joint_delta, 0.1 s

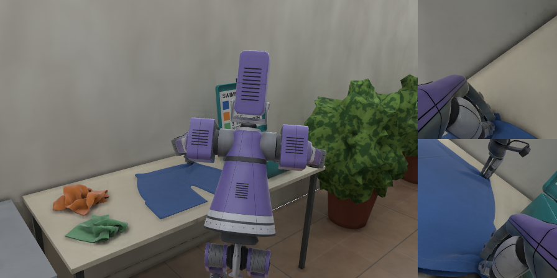R joints 88 29 -82 95 52 -50 21, 525 18 30, 1 1 -100, 66 75 1, 1, tips 17 44 122, 22 58 125, 5 60 125, -12 55 122. L joints 87 33 -64 52 29 -68 74, 677 361 23, 1 1 -100, -66 -75 -2, 0, tips 15 -45 121, 21 -60 125, 4 -56 124, -12 -54 122. Torso joints 427. Base. Camera -1381 -63 922, 93 15 -33, 16 -99 3

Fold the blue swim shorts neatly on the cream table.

R515504509520511477507499t502524488i498483493m500491496r500500500 L503510504520503485499500t504477489i499518492m501506497r500500500 B500500500
